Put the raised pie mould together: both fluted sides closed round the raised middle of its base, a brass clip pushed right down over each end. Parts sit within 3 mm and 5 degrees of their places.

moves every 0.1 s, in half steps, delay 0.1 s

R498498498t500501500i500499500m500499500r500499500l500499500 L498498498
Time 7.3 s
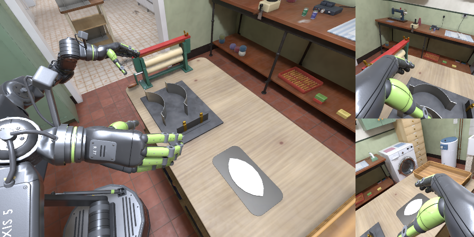C549 R485575309541562567588492454096t515488623i521606624m504606625r487607622l472604602e454578219 L443599420573567485467516407096t515512623i521394624m504394625r487393622l472396602e346617435

Rt500512501i500488501m500488500r500488500l500491505 L498488498
Rt500512501i500486501l500492504 L498472498
Rt500514501i500487501m500488500r500489500 L498456500
Rt500513500i500488500m500488500r500488500l501489503 L498444500
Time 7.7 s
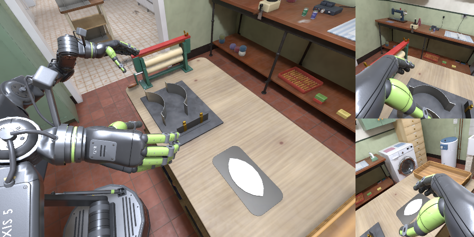C549 R485575309541562567588492454077t515501624i521591626m504594625r488595622l472594607e454578219 L443594420573567485467516407096t515512623i521394624m504394625r487393622l472396602e348614437

Rt500512500i500489500m500488500r500488500l500487502 L498442498
Rt500512500i500490500m500488500r500488500l500488501 L498450498
Rt500511500i500488500m500488500r500488500l500492499 L498470498
Rt500510500i500488500m500488500r500488500l500492499 L498486498
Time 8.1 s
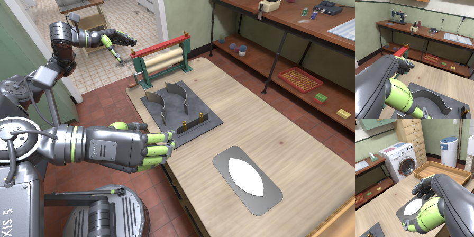C549 R485575309541562567588492454047t515516625i521577626m504579625r488579622l473579610e454578219 L442585420573567485467516407096t515512623i521394624m504394625r487393622l472396602e354608438

Rt500509500i500492500m500488500r500488500l500490500
Rt500508500i500494500m500495500r500494500l500496500
Rt500503500m500496500r500496500l500496500
Rt500499500m500499500
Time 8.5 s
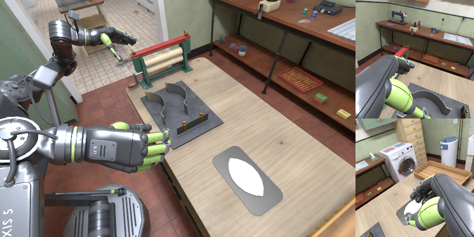C549 R485575309541562567588492454027t515525625i521567626m504568626r488568622l473571609e454578219 L442584420573567485466516407096t515512623i521394624m504394625r487393622l472396602e354608438

Rt500504499i500497499m500497499
R497496495t500502500i500500499m500499500 L497496495
hold
Ri500501500
R496498497 L498496498
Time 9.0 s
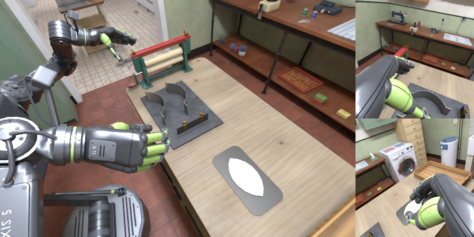C549 R485575309541562567588492454025t515527624i521567625m504567625r488567622l473569609e454578219 L442584419573567485466516407096t515512623i521394624m504394625r487393622l472396602e354608438

hold
B501501501
B509504508
B521509521
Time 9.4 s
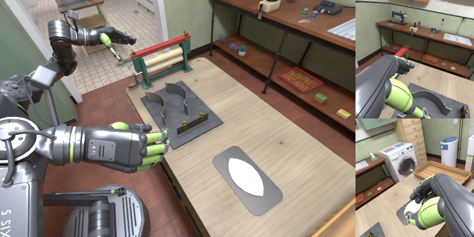C549 R485575310540562567589492454025t515527625i521567625m504567625r488567622l473569609e456578221 L442583420573566486467516407096t515512623i521394624m504394625r487393622l472396602e354608439

B533515534
B543520543
B548522547
B548522548
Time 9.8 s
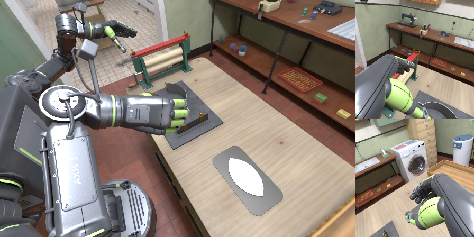C549 R498575339532563571594492466025t515527625i521567625m504567625r488567622l473569609e479578246 L442584443574567495479516404096t515512623i521394624m504394625r487393622l472396602e352608450

B542520543
B533515533
B520509521
hold
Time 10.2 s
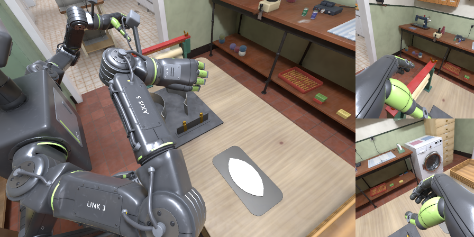C549 R506575366524563574597492476025t515527625i521567625m504567625r488567622l473569609e496578270 L439584463575567502489515402096t515512623i521394624m504394625r487393622l472396602e349608460

hold
hold
hold
hold
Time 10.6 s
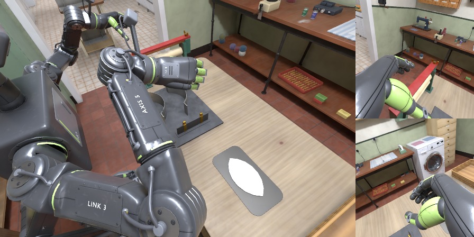C549 R505575363524562575597492475025t515527625i521567625m504567625r488567622l473569609e496578270 L438583461575566503489516402096t515512623i521394624m504394625r487393622l472396602e349608460

hold
hold
hold
hold
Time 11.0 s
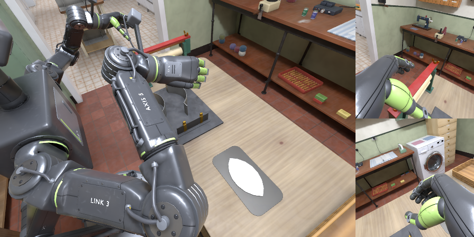C549 R505575365524563574597492475025t515527625i521567625m504567625r488567622l473569609e496578270 L439584462575567502489516402096t515512623i521394624m504394625r487393622l472396602e349608460

hold
R500498498497492495500
R500500498494484491500
R500498498490476488500
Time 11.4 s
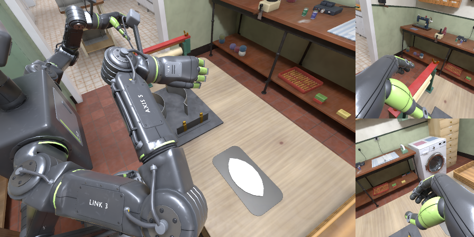C549 R505575365521564574598487484025t515527625i521567625m504567625r488567622l473569609e496579268 L439584462575567502489516402096t515512623i521394624m504394625r487393622l472396602e349608460

R498498498487470485500
R498500498487468483500
R496500499488470481500
R496502501488470481500
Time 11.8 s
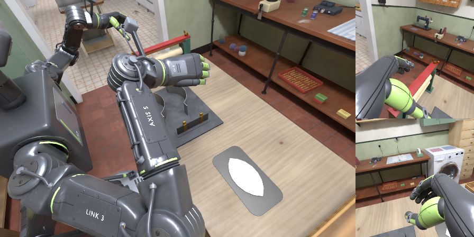C549 R505576365513569571596474509025t515527625i521567625m504567625r488567622l473569609e494582262 L439584462575567502489516402096t515512623i521394624m504394625r487393622l472396602e349608460

R495504503488470479500
R495504503488470479500
R493506505488470479500
R491508504490470480500
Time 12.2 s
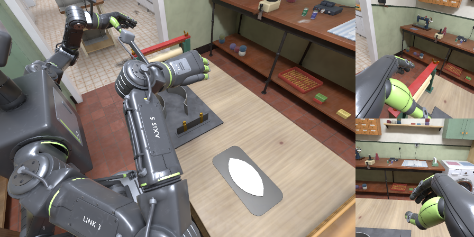C549 R504577366509574567588463530025t515527625i521567625m504567625r488567622l473569609e493584257 L439584462575567502489516402096t515512623i521394624m504394625r487393622l472396602e349608460

R491510506490470480500
R490512508490472478500e493502484
R488514510490472478500e494500489
R485514511490470478500e497506493
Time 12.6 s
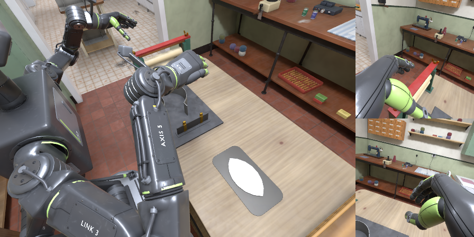C549 R502581368507578563571452551025t515527625i521567625m504567625r488567622l473569609e491585254 L439584462575567502489516402096t515512623i521394624m504394625r487393622l472396602e349608460

R487516512490470478500
R487518514490470478500
R485522515492472478500
R484522517492472478500
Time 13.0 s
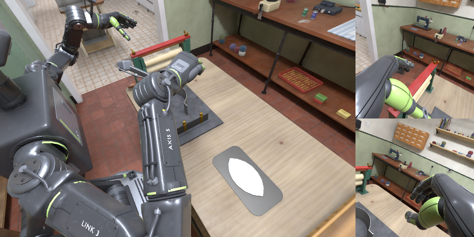C549 R499585371507581558549446569025t515527625i521567625m504567625r488567622l473569609e492587254 L439584462575567502489516402096t515512623i521394624m504394625r487393622l472396602e349608460

R482524519492470480500
R479526522492468480500
R479528524492468478500
R481528525492470478500
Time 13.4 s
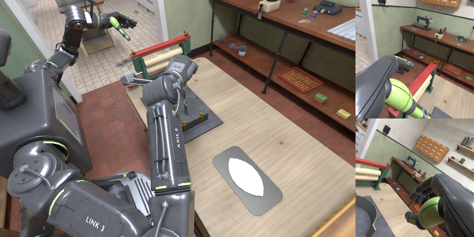C549 R495591376507583555523445580025t515527625i521567625m504567625r488567622l473569609e493589257 L439584462575567502489516402096t515512623i521394624m504394625r487393622l472396602e349608460

R478530526492470480500
R476530526491470482500
R474530525491468482500
R475530523491468482500
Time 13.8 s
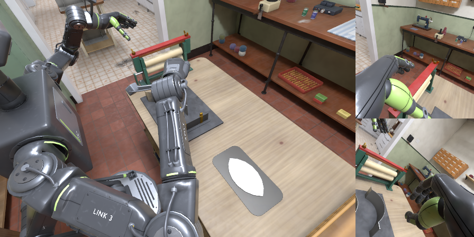C549 R490599382507586551495450586025t515527625i521567625m504567625r488567622l473569609e496591264 L439584462575567502489516402096t515512623i521394624m504394625r487393622l472396602e349608460

R475530523490468482500
R477526522490468482500
R478524520489468483500
R480520516489466483500e510500541
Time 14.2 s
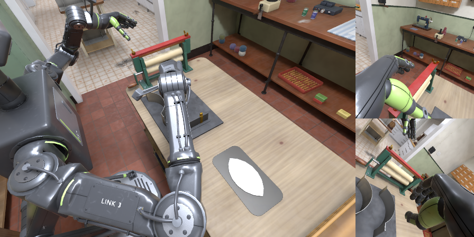C549 R484606388506589544465460585025t515527625i521567625m504567625r488567622l473569609e498592273 L439584462575567502489516402096t515512623i521394624m504394625r487393622l472396602e349608460

R483516513491466484500
R483514511493466484500
R485514511493466486500
R489514512493466486500
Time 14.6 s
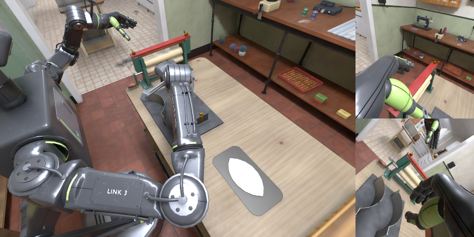C549 R481609391505591541443469576025t515527625i521567625m504567625r488567622l473569609e499593282 L439584462575567502489516402096t515512623i521394624m504394625r487393622l472396602e349608460

R492514511495466487500
R492514509495464487500
R492514509496464489500
R494516511498464489500
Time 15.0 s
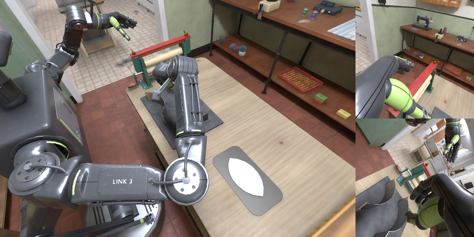C549 R480613393503592538422478559025t515527625i521567625m504567625r488567622l473569609e500595291 L439584462575567502489516402096t515512623i521394624m504394625r487393622l472396602e349608460

R496520511498464489500e497504542
R498524512498464489500
R497526514498464489500
R495528515500462492500
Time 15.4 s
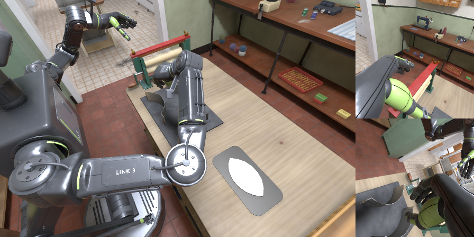C549 R479618397500593538407486535025t515527625i521567625m504567625r488567622l473569609e499597301 L439584462575567502489516402096t515512623i521394624m504394625r487393622l472396602e349608460

R495530513500462492500
R493534513500464492500
R491538514499464494500
R491542514499464494500
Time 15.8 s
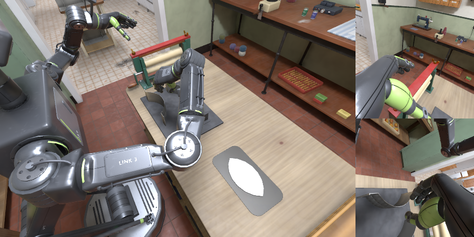C549 R477626400494593537401491507025t515527625i521567625m504567625r488567622l473569609e496600312 L439584462575567502489516402096t515512623i521394624m504394625r487393622l472396602e349608460

R491544514499464494500e481504553
R489546514499462496500e477504552
R485546511499462496500
R486540509499470496500
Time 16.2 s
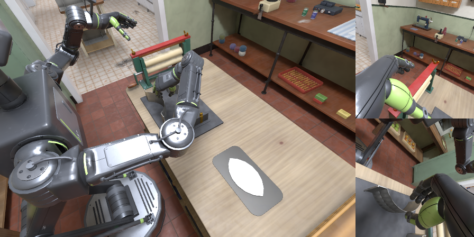C549 R474637403487593533403494478025t515527625i521567625m504567625r488567622l473569609e491602324 L439584462575567502489516402096t515512623i521394624m504394625r487393622l472396602e349608460

R489530506498478498500
R494518501498486498500
hold
hold
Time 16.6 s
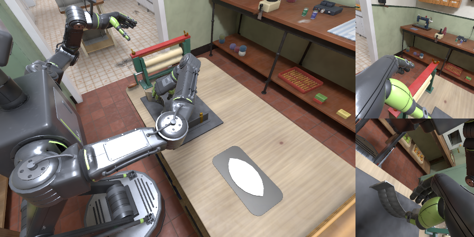C549 R473641404484594530406495467025t515527625i521567625m504567625r488567622l473569609e489603329 L439584462575567502489516402096t515512623i521394624m504394625r487393622l472396602e349608460

hold
R496510499t500503499m500499499r500498500l500498500
R494524501t501508498i500498500m500498499
R492538500500500498500t500503499i500501500m500499500
R494542501t500506499i500498500m500498500
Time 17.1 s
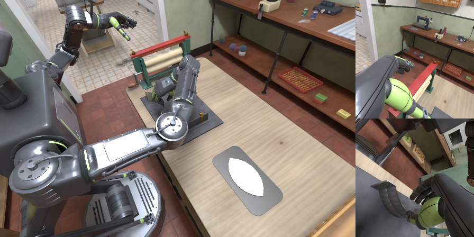C549 R472645405485594530405495468019t516531623i521566625m504566625r488566622l473568609e488605329 L439584462575567502489516402096t515512623i521394624m504394625r487393622l472396602e349608460

R496540499t501509498i500495499m500497500
R498530498t501511497m500497499
R498516498t499494502i500501501m500501501
Ri500503501m500502501
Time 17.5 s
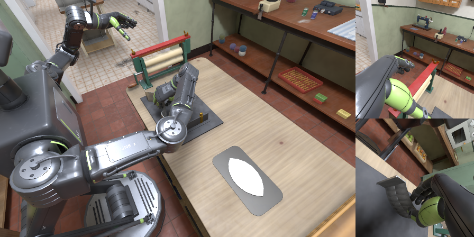C549 R471653405485594531405496468007t516540621i521561624m504563624r488565622l473568609e487609329 L439584462575567502489516402096t515512623i521394624m504394625r487393622l472396602e349608460

Rt499489503
Rt500496501
R499500496t500505500i500495500m500495500r500495500l500495500
R501512496i500496500e498502500
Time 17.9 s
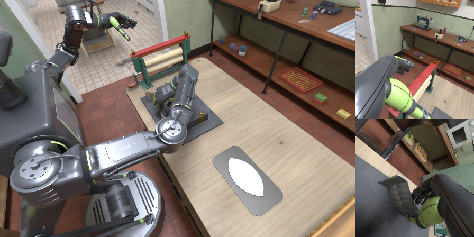C549 R471653405485594531406496468021t515529625i521565625m504565626r488565622l473567609e487609329 L439584462575567502489516402096t515512623i521394624m504394625r487393622l472396602e349608460

R500526498t500506500i500495500m500494500r500494500l500495500e496506501
R498528498t500505500i500495500m500494500r500494500l500495500
R498524498t500505500i500495500m500494500r500494500l500495500
R498514498t500505500i500495500m500494500r500494500l500495500
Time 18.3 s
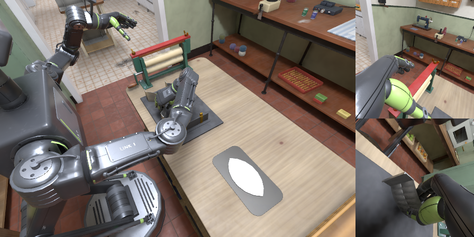C549 R471659405485594531406496467004t515537625i521557626m504556626r488556622l472559609e486611329 L439584462575567502489516402096t515512623i521394624m504394625r487393622l472396602e349608460

Rt500505500i500499500m500495500r500495500l500494500
Rt500505498i500497499m500498499r500495500l500494500
R501498496t502517493i499491496m500497497
Rt503527487i499485494m500494496
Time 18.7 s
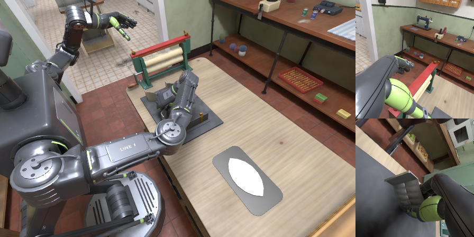C549 R471660405485594531406496468000t515540624i521556625m504552625r487551622l472553609e486612329 L439584462575567502489516402096t515512623i521394624m504394625r487393622l472396602e349608460

Rt503529486i499483493m501493496r501495497
Rm501492496r501494497l500499500
Ri499482492
Rr501495498
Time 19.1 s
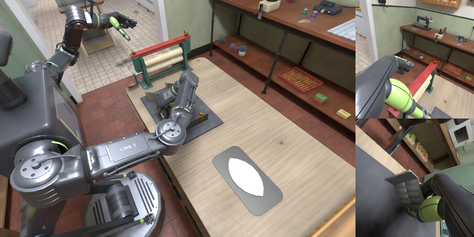C549 R471660405485594531406496468000t516541624i523555626m504551624r487550622l472552609e486612329 L439584462575567502489516402096t515512623i521394624m504394625r487393622l472396602e349608460

Rt502528486m500493497
Rt500529485m500495497l501498499
R498494498
R498474498
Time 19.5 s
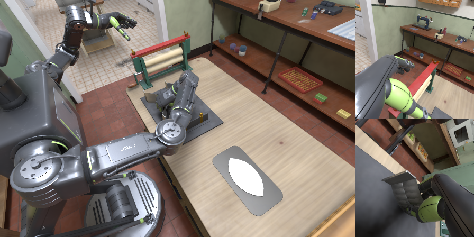C549 R471660405485594531405496468000t519540624i527554625m504551624r488550622l473551609e486611329 L439584462575567502489516402096t515512623i521394624m504394625r487393622l472396602e349608460

R498448498500502500500
R502422492500506500500
R505412487500510500500t498529485i492483492m500495498r501495497l501499499e518462481
R510430482502516500500e522470472
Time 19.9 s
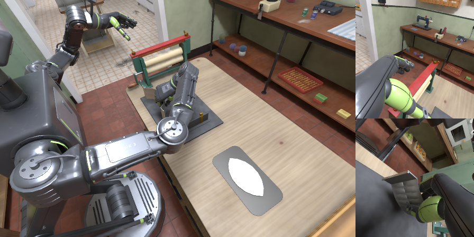C549 R472643404488594531404496473000t519540624i526554625m504551624r488550622l473551609e489605326 L439584462575567502489516402096t515512623i521394624m504394625r487393622l472396602e349608460

R512456480502518502500e519484467
R509480486500512502500
Rt497529486i494481491m501495497l501500500
hold
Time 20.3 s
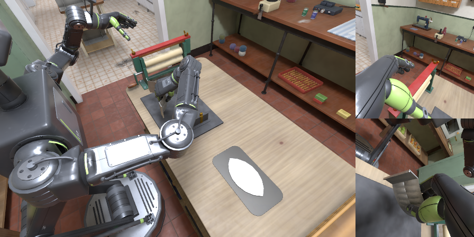C549 R474640402489594532402496480000t518541624i525555625m504551625r488550621l474551608e492603322 L439584462575567502489516402096t515512623i521394624m504394625r487393622l472396602e349608460

hold
R504482491502508500500i497482492l498501500
R510468482502518500500
R518468471502528500500
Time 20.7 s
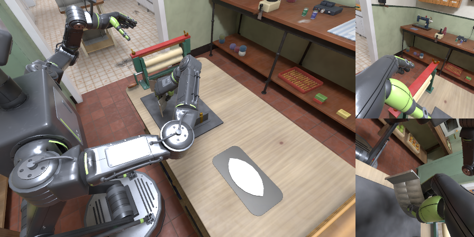C549 R475637400492594533401496487000t517541624i523555625m504551625r488550621l473552608e494602318 L439584462575567502489516402096t515512623i521394624m504394625r487393622l472396602e349608460

R521476466502534500500
R522484464502536500500
R521486466502536500500e516496432
R523488466502536500500
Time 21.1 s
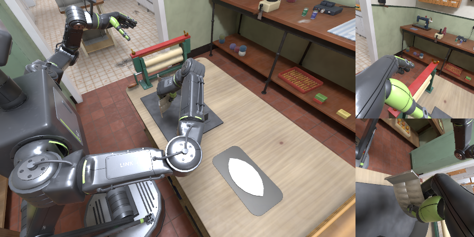C549 R481633394501594535401496513000t517541624i523555625m504551625r488550621l473552609e498602304 L439584462575567502489516402096t515512623i521394624m504394625r487393622l472396602e349608460

R523490466500538500500
R521494466500538500500
R521494466502536500500
R523494466502536500500t498528486i497481491m501495498
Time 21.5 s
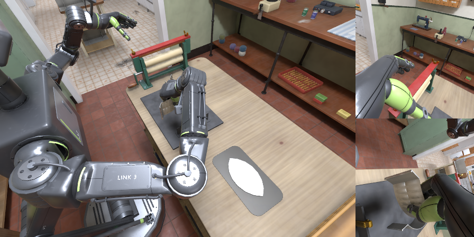C549 R486632387511594533409496541000t517541624i523555625m504551625r488550621l473552609e499602290 L439584462575567502489516402096t515512623i521394624m504394625r487393622l472396602e349608460

R523496466502536500500
R523496466502536500500e497488444
R523496468502536500500i501483492
R523496468502538498500
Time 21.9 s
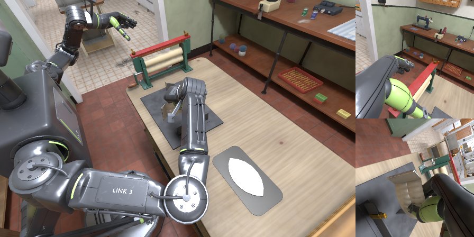C549 R492632380520593530423496564000t515542624i517555625m505552625r488550621l473552609e499600278 L439584462575567502489516402096t515512623i521394624m504394625r487393622l472396602e348608460

R523498466500538498500
R523498466500536500500
R523498468502536500500
R523498468502536498500
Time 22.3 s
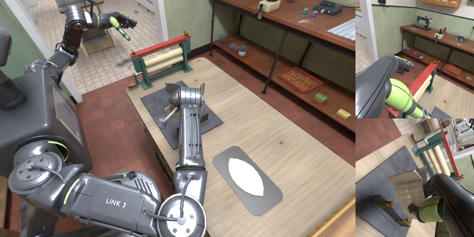C549 R498632373527593523445496583000t515542624i517555625m505552625r488549621l473552609e497598268 L439584462575567502489516402096t515512623i521394624m504394625r487393622l472396602e348608460

R523496468500536498500
R523496468500536500500
R525496468500538500500
R525498468500538498500
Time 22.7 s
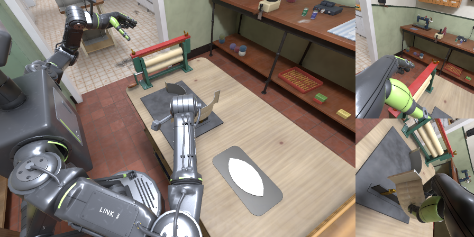C549 R504632366533593515470496595000t515542624i517555625m505552625r488549621l473552609e495597261 L439584462575567502489516402096t515512623i521394624m504394625r487393622l472396602e349608460

R523498468500536498500
R523498468500536498500
R525498468500538498500
R525498468500538500500e495492487
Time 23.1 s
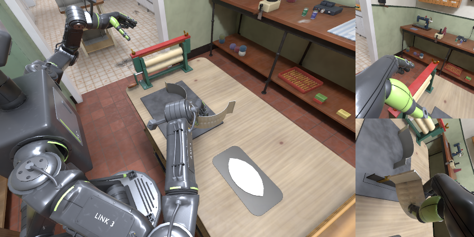C549 R510632359537593505498496600000t515542624i517555625m505552625r488549621l473552609e493596257 L439584462575567502489516402096t515512623i521394624m504394625r487393622l472396602e349608460

R523496470500536500500t498527486r500497498
R524496470500536498500
R524496470500538498500
R525498468498538498500
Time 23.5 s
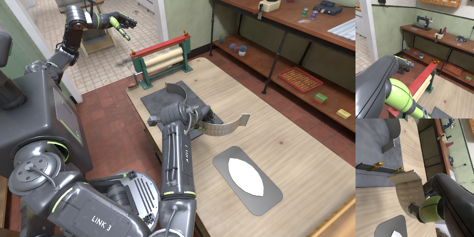C549 R515632352537593495526496597000t515542624i517555625m505552625r487550621l473552609e492596255 L439584462575567502489516402096t515512623i521394624m504394625r487393622l472396602e349608460

R525500468498536498500
R524500470500536500500
R525500468500536500500i503482492
R525502468498536498500
